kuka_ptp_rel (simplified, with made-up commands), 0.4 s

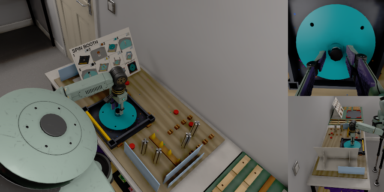R joints -101 102 73 113 72 100 161, 540 291 85, 0 1 -100, -7 100 1, 44. Torso joints 610. Base. Camera 108 -318 1023, 48 47 -74, 77 -63 9

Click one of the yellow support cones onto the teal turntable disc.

PTP_REL {A1 2.37, A2 3.77, A3 -2.88, A4 -0.08, A5 -4.81, A6 0.80, A7 -10.56}
GRIP(36.5)
